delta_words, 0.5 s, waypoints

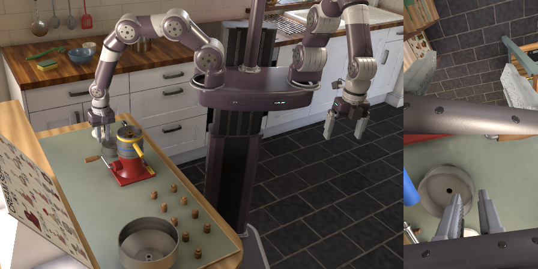R -346 917 1393, 0 100 -1, -85 0 -53, 24. L 489 649 1080, 0 100 0, 99 0 13, 94. Base. Camera 1012, 3 53 85, 100 -6 0

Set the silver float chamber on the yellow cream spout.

R left 5 down 50 away 5 tipaway 1 L left 1 B500500500
